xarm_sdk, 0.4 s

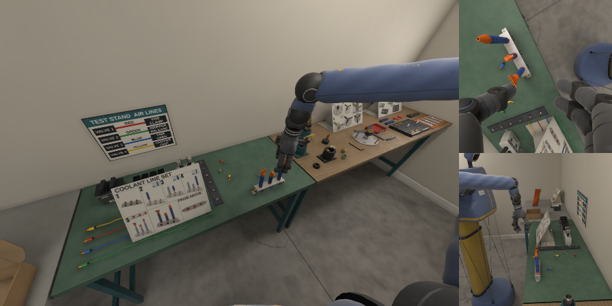R 650 -308 1226, 10 4 -99, -97 22 -8, 60, tips 0 -42 177, 15 41 178, -15 41 178. Camera 139 -18 1759, 75 -8 -66, -11 -99 0
arm.set_servo_cartesian([649.7, -308.1, 1226.3, -175.2, 3.5, -102.7])
arm.set_gripper_position(333)
arm.move_thumb(0.0, -41.6, 177.0)
arm.move_index(15.2, 40.5, 178.0)
arm.move_middle(-15.2, 40.6, 177.9)

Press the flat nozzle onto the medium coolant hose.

arm.set_servo_cartesian([642.0, -310.7, 1234.5, -175.0, 4.2, -102.7])
arm.set_gripper_position(337)
arm.move_thumb(0.0, -41.5, 177.0)
arm.move_index(15.2, 41.0, 177.9)
arm.move_middle(-15.2, 40.7, 177.8)
